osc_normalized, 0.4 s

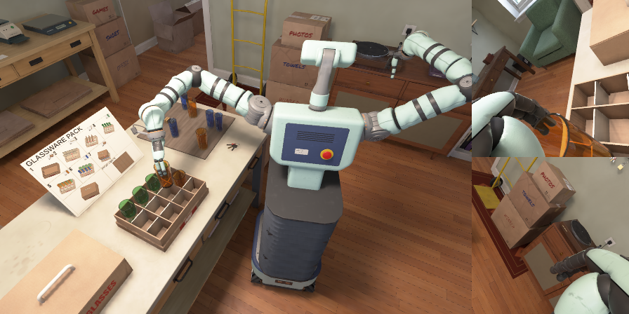R 430 -347 1153, 0 0 -100, 100 0 0, 81, tips 13 -10 103, 18 89 104, 3 90 105. L -196 564 1016, 1 0 -100, 89 45 1, 48, tips 12 -10 105, 18 -72 106, 3 -71 106. Base. Camera -826 162 1768, 69 12 -71, 17 -99 -1

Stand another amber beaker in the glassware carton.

[-0.002, 0.000, 0.001, 0.000, 0.000, 0.000, -1.00, 0.000, 0.000, 0.000, 0.000, 0.000, 0.000, 0.000, 0.000, 0.000, 0.005, 0.009, -0.104, -0.008, 0.031, 0.000, 0.17, 0.000, 0.000, 0.000, 0.000, 0.000, 0.000, 0.000, 0.000, 0.000, 0.000, 0.000, 0.000]
